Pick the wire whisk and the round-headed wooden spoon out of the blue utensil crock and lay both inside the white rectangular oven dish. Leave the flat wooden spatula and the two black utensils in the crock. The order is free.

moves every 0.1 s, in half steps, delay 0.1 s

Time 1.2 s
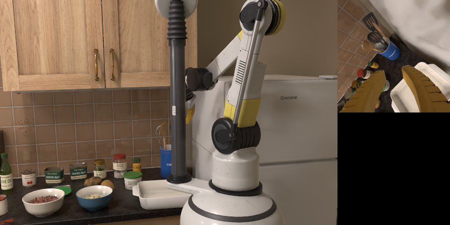C509 R512564628494573568582543462037e565470498

R509506547499540542500
R507506545498540541500
R506506544498542541500
R507508543498542541500
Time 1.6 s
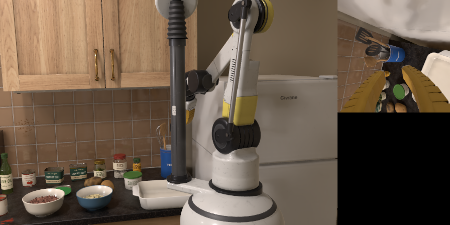C509 R514565638492571570551563441037e559468505

R509508544499540542500
R507506545499540542500
R507506545498540541500
R506506544498540541500
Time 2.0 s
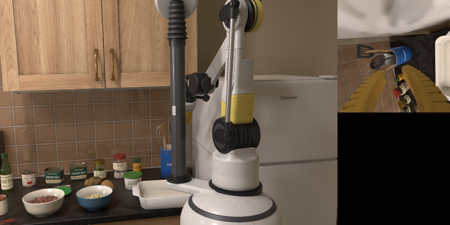C509 R516567647491570571510572431037e554466514

R509506544498540541500
R509506544498540541500
R509506544498540541500
R507506545498540541500
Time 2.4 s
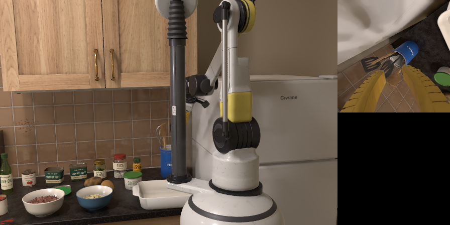C509 R518568656491568573469567433037e551466523

R507506545498540541500
R507506545497540544500
R510506546497540544500
R510506546496540542500
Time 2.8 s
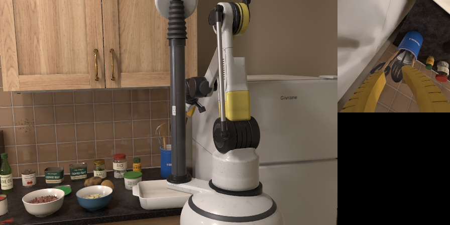C509 R519570666491567574433551446037e549467532

R510506546498540541500
R512506547499540542500
R512506544498538541500
R513506543498534538500
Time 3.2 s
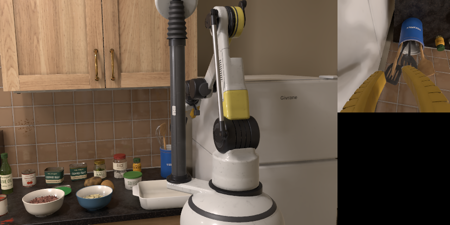C509 R522571676493566575408525469037e547468541

R512504538496532534500
R510504534498528530500
R508502526499520523500
R507502519500516517500
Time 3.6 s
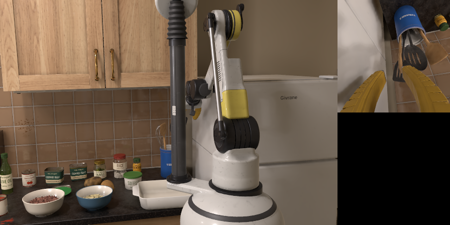C509 R524572684493565575400500491037e546471549

R505500511500510511500
R503500506500504506500
hold
hold
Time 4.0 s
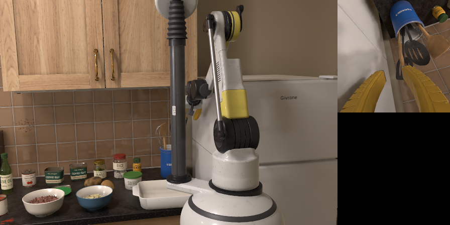C509 R525572685493565575400494496037e546471550

R497502503
R494514520
R492526538501498499500
R490532551
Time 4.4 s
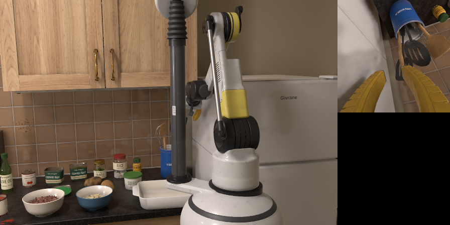C509 R524574688493565576400495496037e546472552

R489532549503496500500
R489526541503496500500
R491520534503496500500
R488516525500496500500
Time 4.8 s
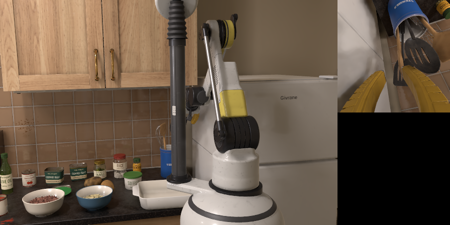C509 R522580698492564577400495493037e544477563

R488514520500496500500
R490512515500494500500
R490510515
R490510515500496500500
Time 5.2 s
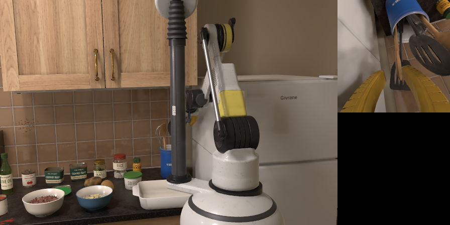C509 R520583702489564576401495489037e543480569

R488512514500496500500
R491512514500496500500
R493510515
R494510517500498500500
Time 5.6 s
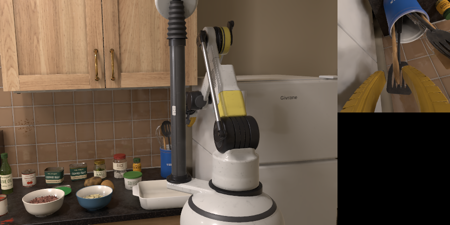C509 R518585705487564576401495487037e542482571

R494512517
R497512517
R497512517
R497512517
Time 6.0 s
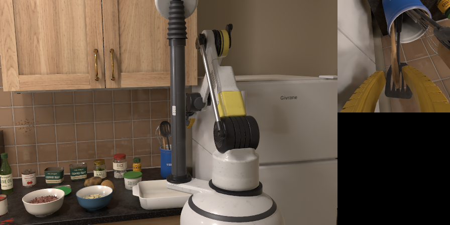C509 R517588708487564576401495487037e541484575

R497512517
R498512516
R497510514
hold
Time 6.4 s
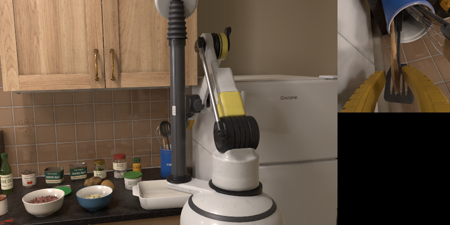C509 R516590712487564576401495487037e541487578

R500502503
hold
hold
R499500501500500500463
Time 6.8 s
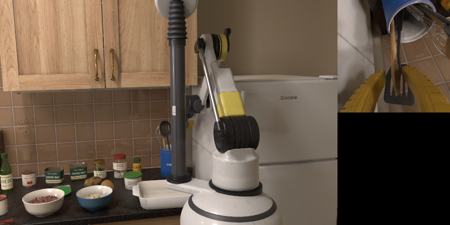C509 R516591713487564576401495487037e541488579

hold
hold
hold
hold
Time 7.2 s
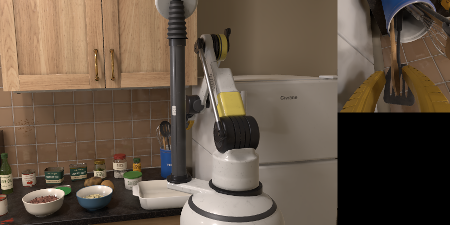C509 R516591713487564576401495487033e541488580

hold
hold
hold
R500498497
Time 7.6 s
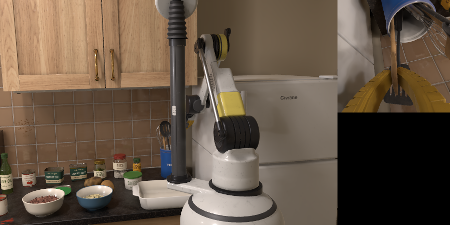C509 R516591713487564576401495487004e541488579

R497486491501502499500
R496472484504504499500
R496462479509506497500
R498458477509506497500
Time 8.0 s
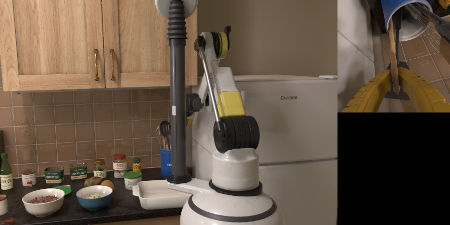C509 R515587711488562577401496488003e540486577

R498462477509506497500
R498468480507506499500
R499480490
hold
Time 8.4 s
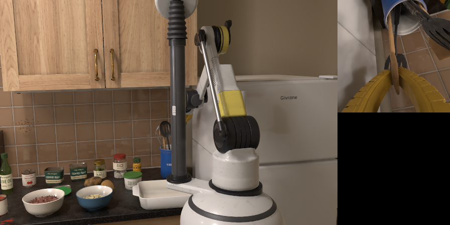C509 R515579706492558581400498492003e540481570

hold
hold
R498482486506506506500
R496464473510514510500
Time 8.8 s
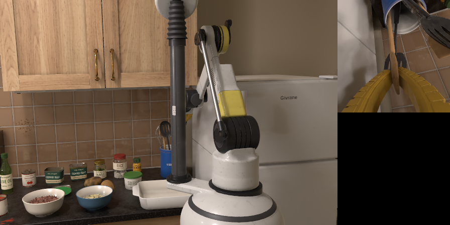C509 R515579706493558581400498493003e540481570

R497452462512518516500
R500448459514522517500
R507448458514524517500
R511450456515524516500
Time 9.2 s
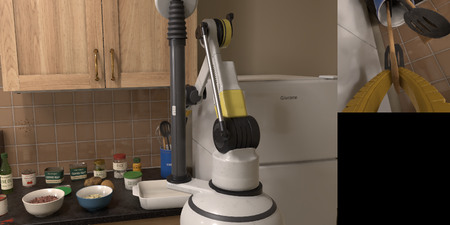C509 R515569698498550587401486506003e540476561

R518452452514524514500
R524456453511522514500
R528458454510524513500
R531462454510524513500
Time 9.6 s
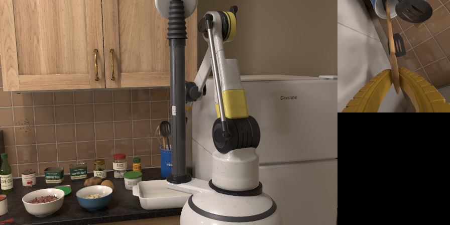C509 R519559688508543590405475520003e542471549

R532462453507524513500
R535464450504524516500
R537470449501524516500
R537476446500526517500
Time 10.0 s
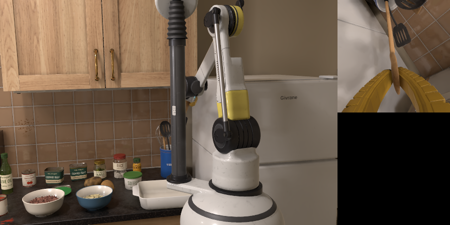C509 R527550676520541589415463536003e546467535

R533490444495526521500
R530502439492526524500
R526512437489524527500
R519520438488522531500
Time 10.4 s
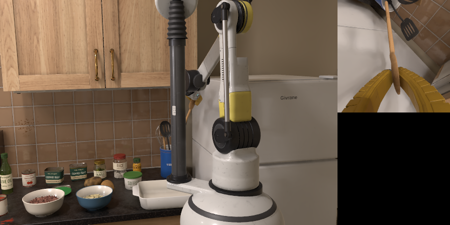C509 R532550665527548584428453551003e550466526

R509526442486520532500
R504528444486518532500
R500530445486516535500
R496532446486516535500
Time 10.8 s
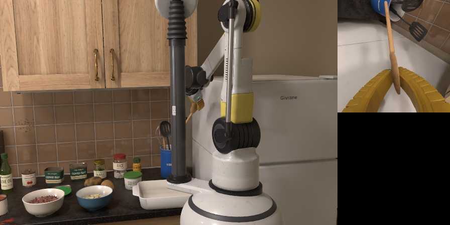C509 R534556652525562574451442565003e554466514

R494532448486516535500
R490532449486514535500
R489534447486514538500
R489534447485514536500
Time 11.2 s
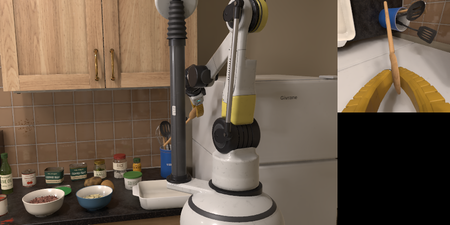C509 R532562642516572567471439573003e556467509

R487536449485512536500
R486536450486512535500
R486534447485512536500
R486534447484512535500
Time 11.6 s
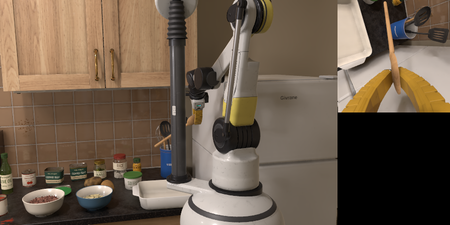C509 R529569632502581559493441581003e558468502

R484534449482512536500
R483534450482512533500
R483534450482512533500
R483532450482510533500
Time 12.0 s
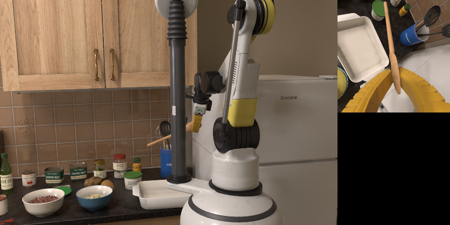C509 R526576621486586550515452587003e558470497

R484528457484508529500
R485522464485508522500
R488520470487506518500
R492514477490504515500
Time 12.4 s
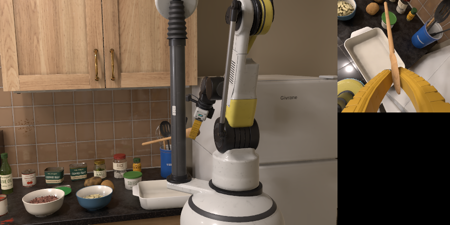C509 R523582612472586542529466589003e556470495

R496508487494502511500
hold
hold
hold
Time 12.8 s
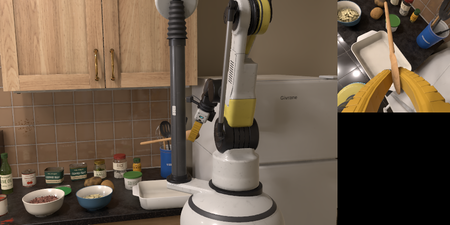C509 R522583610467586539532471590003e555470496

R500502500
R500512500e501512499
R500524500e500526497
R500534500e502540496
R500542500e500542500
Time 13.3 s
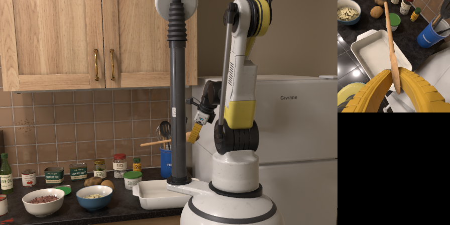C509 R522586610467586539532471590003e555472496

R500554500e500540511
R500554500e498540513
R500546500e500542503
R501542499e501544499
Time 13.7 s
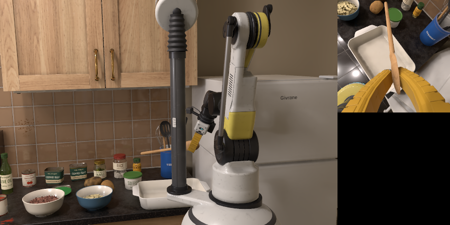C509 R522596610467586539532471590003e555480498

R501542499e501544499
R500544500e500544500
R500546500e500544500
R500540500e502544496
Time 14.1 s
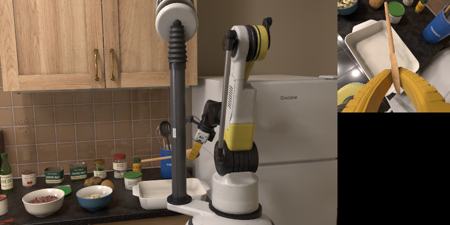C509 R522606610467586539532471590003e555490498

R500538500e502544496
R500544500e501544499
R500544500e501544499
R500544500e500544500
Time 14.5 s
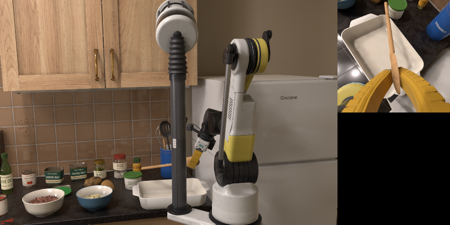C509 R522614610467586539532471590003e555499498

R500542500e501544499
R500544500e501544499
R500538500e502544493
R500528500e503546483
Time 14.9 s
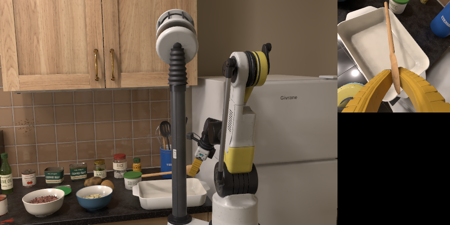C509 R522624610467586539532471590003e555508498

R500514500e503530486
hold
hold
hold
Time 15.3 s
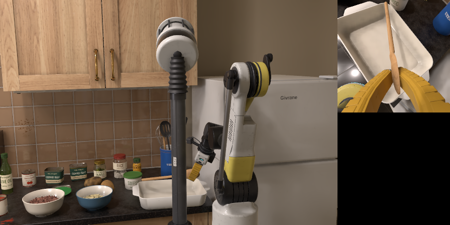C509 R522627610467586539532471590003e555514496

hold
hold
R500524500
R500548500500502500500
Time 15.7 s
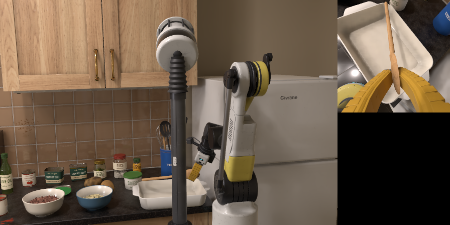C509 R522628610467586539532471590003e555514496

R500560503497502497500
R503560503493502496500
R504560504489502494500
R506558506483502491500
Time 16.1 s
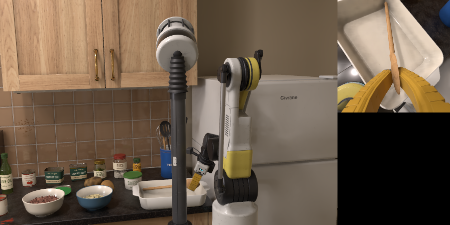C509 R522640610469587538533472590003e553511512

R508550509483504488500
R508540509483504488500
R508528506485504490500
R507518504489502491500
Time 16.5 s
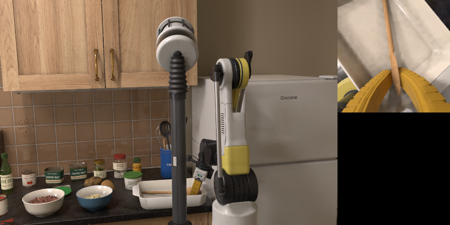C509 R524650612476593529533480592004e550511532

R506510503494502494500
R503502500497500497500
R500500500
hold
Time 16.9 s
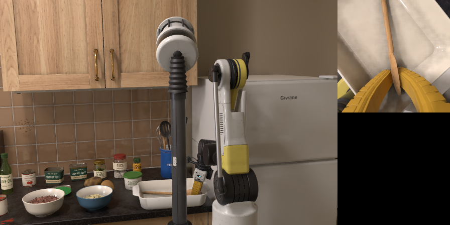C509 R525652612479595525534483593003e549512536

R500500500500500500514
R500500500
hold
hold
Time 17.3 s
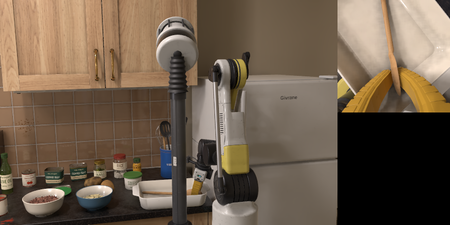C509 R525652612479595525534483593003e549512536

hold
hold
hold
hold
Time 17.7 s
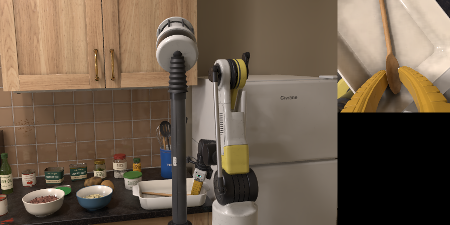C509 R525652612479595525534483593021e549512536

hold
hold
R500496500
R500486500e500486500
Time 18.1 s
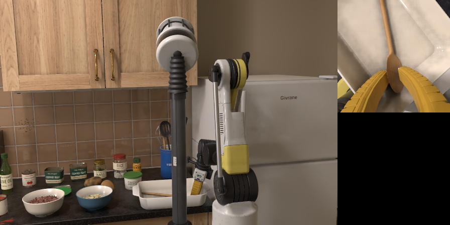C509 R525652612479595525534483593021e549512536

R500470500e500468503
R500456500e500454500
R500446500e502452487
R500446500e503454483
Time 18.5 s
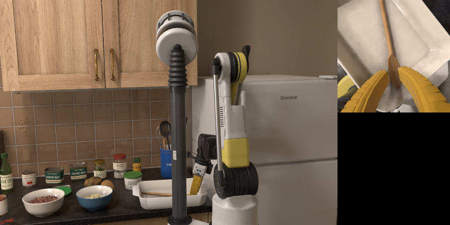C509 R524644612479595525534483593021e549506536

R501450499e502456487
R500458500e500458500
R500460500e499458501
R500462500e498458504
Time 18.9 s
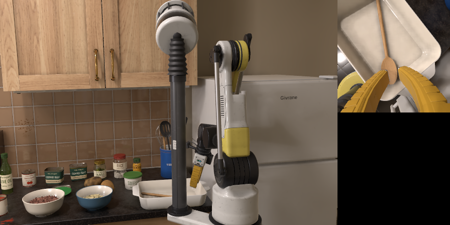C509 R525634612479595525534483593021e549497533

R500456500e500456503
R500462500e498460507
R500474500e497464520
hold
